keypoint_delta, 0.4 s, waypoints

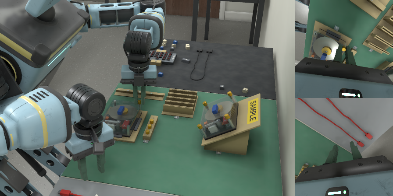R -142 693 798, 0 100 0, -81 0 -59, 39. L -29 702 1164, 0 100 0, 100 0 1, 11. Base. Camera 765, 0 51 86, 100 0 0

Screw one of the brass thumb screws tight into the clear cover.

R500500500 L500500500514499508486499492
